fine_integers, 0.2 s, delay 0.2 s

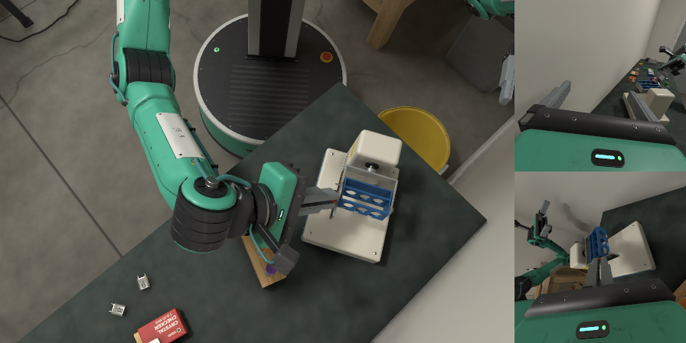R 655 88 154, -28 81 -52, 73 -17 -66, 5. L 504 405 215, 97 -25 -7, -25 -96 -12, 110. Camera 809 -16 728, -31 -1 -95, -7 100 2
65502,8840,15369,-18492,-10389,-2140,469,50450,40533,21517,21973,-4055,20766,11000

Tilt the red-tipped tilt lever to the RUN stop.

65764,8380,15560,-18561,-10273,-2164,1969,50541,40468,21504,21973,-4068,20776,11000
